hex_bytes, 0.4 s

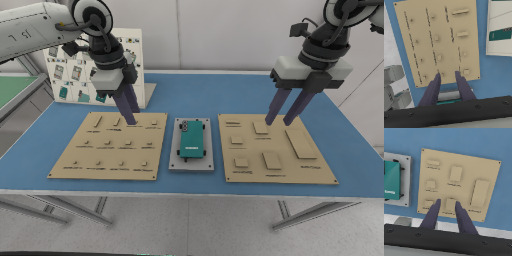R 240 310 295, -1 100 0, 100 1 -2, 40. L -182 338 340, 0 100 1, 2 -1 100, 40. Base. Head 2 50. Camera 455, 0 76 65, 100 0 0

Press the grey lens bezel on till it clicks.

800800800800800800AFFB1675B70D800800800AFF800800800800800
